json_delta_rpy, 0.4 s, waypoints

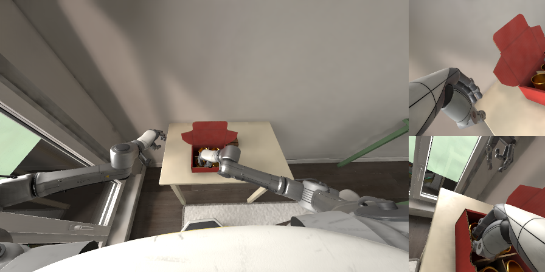R 480 -39 54, 3 13 -99, 56 82 12, 1, tips 17 40 134, 24 58 136, 6 57 135, -11 46 61. L 565 183 193, 34 -16 -93, -83 41 -38, 26, tips 15 -30 134, 26 -72 135, 7 -72 136, -11 -44 71. Base. Head -6 53. Camera 129 -6 799, 60 -6 -80, -10 -99 0

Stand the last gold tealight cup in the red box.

{"right": {"position": {"x": 0.0, "y": 0.0, "z": 0.7}, "rotation": {"roll": 0.0, "pitch": -0.1, "yaw": 0.0}, "grip": 0.04, "thumb": {"thumb_x": -0.2, "thumb_y": -1.2, "thumb_z": -0.9}, "index": {"index_x": -0.4, "index_y": 1.7, "index_z": 0.1}, "middle": {"middle_x": 0.0, "middle_y": 1.0, "middle_z": 0.0}, "ring": {"ring_x": 0.0, "ring_y": -0.5, "ring_z": -0.1}}, "left": {"position": {"x": 0.0, "y": 0.0, "z": -0.1}, "grip": 0.24, "thumb": {"thumb_x": 0.0, "thumb_y": -0.2, "thumb_z": 0.0}, "index": {"index_x": 0.0, "index_y": -0.2, "index_z": 0.0}, "middle": {"middle_x": -0.7, "middle_y": 0.7, "middle_z": 0.0}, "ring": {"ring_x": 0.0, "ring_y": 0.0, "ring_z": 0.1}}, "base": {"forward": 0.1, "left": 0.0, "turn_left": 0.0}}
